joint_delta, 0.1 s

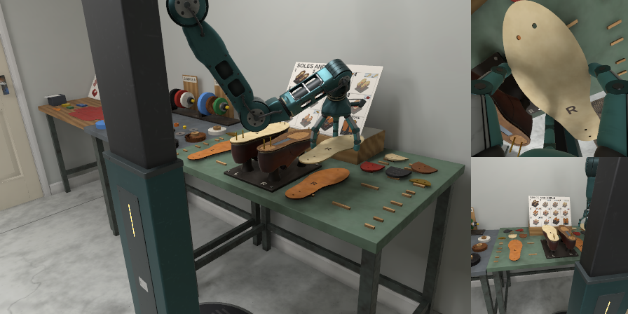R joints 39 22 98 38 -101 124, 457 -218 161, 0 0 -100, -86 -52 0, 133, tips 0 -75 153, 65 38 152, -64 37 153. Torso joints 780. Base. Camera -530 -833 553, 62 70 -35, 73 -68 -6

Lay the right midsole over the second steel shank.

R469469617497447581485t501504501i491493502m506498501 B500500500
